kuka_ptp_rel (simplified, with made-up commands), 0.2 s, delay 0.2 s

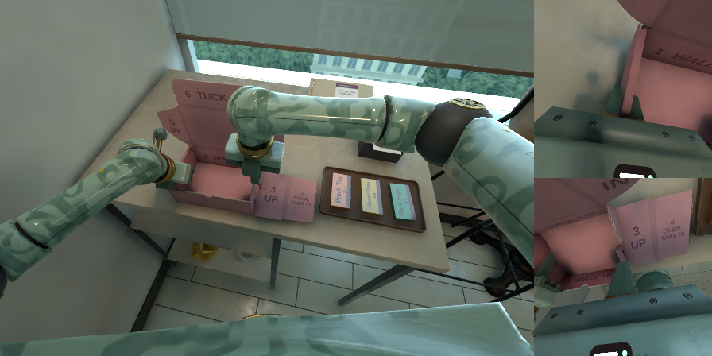R joints 76 13 -87 93 101 -105 129, 436 0 122, 8 3 -100, -27 -96 -5, 0. L joints 38 38 -53 96 57 -77 53, 521 198 29, 45 -15 -88, -27 -96 2, 9. Torso joints 417. Base. Camera 113 -5 583, 57 -4 -82, -7 -100 0

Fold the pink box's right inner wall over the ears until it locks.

R: PTP_REL {A1 -2.12, A2 9.93, A3 2.97, A4 8.43, A5 -2.97, A6 4.21, A7 -3.82}
L: PTP_REL {A1 -0.16, A2 0.56, A3 0.65, A4 -0.76, A5 2.03, A6 1.94, A7 -1.83}
L: GRIP(5.1)
